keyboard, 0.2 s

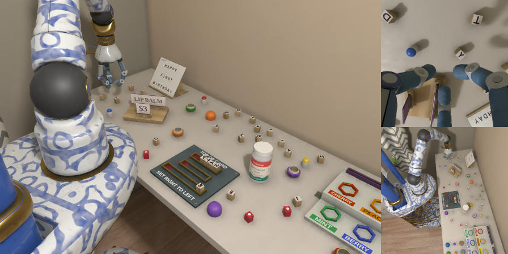R -287 525 1060, 0 100 -1, 52 1 85, 27, tips 0 -21 147, 18 11 146, -19 11 147. Base. Camera 1361, 0 56 83, 100 0 0

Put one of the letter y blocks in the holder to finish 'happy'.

> a2 f29 w18 e10
